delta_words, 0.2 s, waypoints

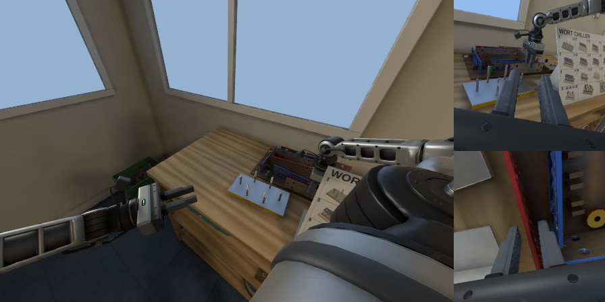R 345 490 408, 0 100 -1, 57 0 82, 23. L -96 329 256, 92 0 39, 39 0 -92, 25. Base. Camera 1328, 0 59 81, 100 0 0

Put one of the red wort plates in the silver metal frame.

R left 1 close 23 L up 1 away 1 ccw 1 B500500500
